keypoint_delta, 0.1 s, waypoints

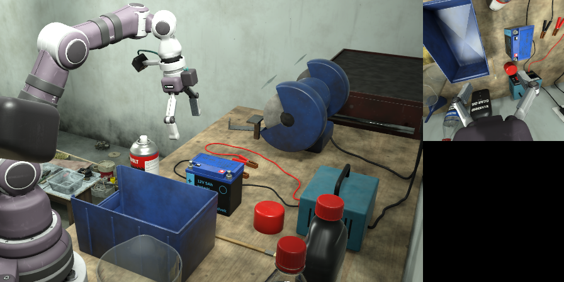R -41 324 781, 19 98 5, 37 -12 92, 85. Camera 569, 1 41 91, 100 -2 0

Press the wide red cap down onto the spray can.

R543549509579482496529482509
